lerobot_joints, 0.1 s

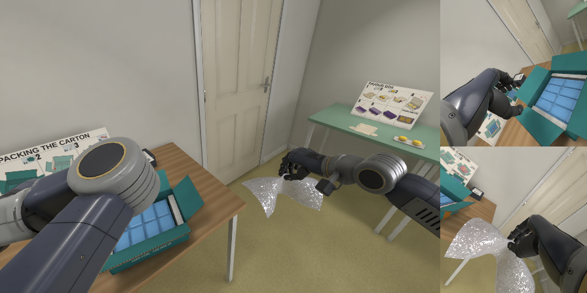R joints 89 83 -81 112 85 -39 3, 504 -299 298, 38 15 -91, 86 31 41, 0, tips 15 40 124, 22 56 127, 3 54 126, -12 47 122, -28 49 110. L joints -22 105 95 113 -43 -102 -109, 500 300 302, 40 -14 -91, -85 31 -42, 45, tips 15 -17 124, 21 -77 125, 4 -77 125, -13 -77 121, -28 -79 110. Torso joints 603. Base. Head -11 33. Camera 119 -17 685, 82 -17 -55, -20 -98 0
{"right_j1.pos": 89.2, "right_j2.pos": 83.3, "right_j3.pos": -81.5, "right_j4.pos": 111.8, "right_j5.pos": 84.7, "right_j6.pos": -39.0, "right_j7.pos": 2.6, "right_grip.pos": 0, "right_thumb_x.pos": 15.3, "right_thumb_y.pos": 39.8, "right_thumb_z.pos": 123.6, "right_index_x.pos": 22.1, "right_index_y.pos": 55.6, "right_index_z.pos": 126.8, "right_middle_x.pos": 3.1, "right_middle_y.pos": 53.6, "right_middle_z.pos": 126.0, "right_ring_x.pos": -12.3, "right_ring_y.pos": 46.6, "right_ring_z.pos": 121.7, "right_little_x.pos": -28.0, "right_little_y.pos": 48.9, "right_little_z.pos": 109.5, "left_j1.pos": -21.8, "left_j2.pos": 104.5, "left_j3.pos": 95.4, "left_j4.pos": 113.1, "left_j5.pos": -43.1, "left_j6.pos": -101.6, "left_j7.pos": -108.6, "left_grip.pos": 47, "left_thumb_x.pos": 14.8, "left_thumb_y.pos": -16.8, "left_thumb_z.pos": 124.2, "left_index_x.pos": 21.4, "left_index_y.pos": -77.0, "left_index_z.pos": 125.3, "left_middle_x.pos": 3.8, "left_middle_y.pos": -77.0, "left_middle_z.pos": 125.2, "left_ring_x.pos": -12.7, "left_ring_y.pos": -77.2, "left_ring_z.pos": 121.2, "left_little_x.pos": -27.5, "left_little_y.pos": -79.4, "left_little_z.pos": 109.6, "t1.pos": 603.0, "forward.pos": 0.0, "left.pos": 0.0, "turn_left.pos": 0.0, "pan.pos": -11.4, "tilt.pos": 33.1}

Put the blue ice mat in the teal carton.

{"right_j1.pos": 89.0, "right_j2.pos": 83.3, "right_j3.pos": -81.6, "right_j4.pos": 111.5, "right_j5.pos": 84.9, "right_j6.pos": -39.0, "right_j7.pos": 2.4, "right_grip.pos": 0, "right_thumb_x.pos": 17.6, "right_thumb_y.pos": 59.1, "right_thumb_z.pos": 115.5, "right_index_x.pos": 20.0, "right_index_y.pos": 39.8, "right_index_z.pos": 120.7, "right_middle_x.pos": 4.1, "right_middle_y.pos": 46.2, "right_middle_z.pos": 122.4, "right_ring_x.pos": -12.3, "right_ring_y.pos": 46.5, "right_ring_z.pos": 121.7, "right_little_x.pos": -28.0, "right_little_y.pos": 48.8, "right_little_z.pos": 109.5, "left_j1.pos": -22.0, "left_j2.pos": 104.5, "left_j3.pos": 95.4, "left_j4.pos": 113.0, "left_j5.pos": -43.1, "left_j6.pos": -101.3, "left_j7.pos": -108.5, "left_grip.pos": 47, "left_thumb_x.pos": 14.9, "left_thumb_y.pos": -16.6, "left_thumb_z.pos": 124.2, "left_index_x.pos": 21.4, "left_index_y.pos": -76.3, "left_index_z.pos": 125.3, "left_middle_x.pos": 3.8, "left_middle_y.pos": -76.9, "left_middle_z.pos": 125.2, "left_ring_x.pos": -12.7, "left_ring_y.pos": -77.3, "left_ring_z.pos": 121.2, "left_little_x.pos": -27.4, "left_little_y.pos": -78.9, "left_little_z.pos": 109.6, "t1.pos": 603.0, "forward.pos": -7.6, "left.pos": 42.2, "turn_left.pos": -2.9, "pan.pos": -11.4, "tilt.pos": 33.1}
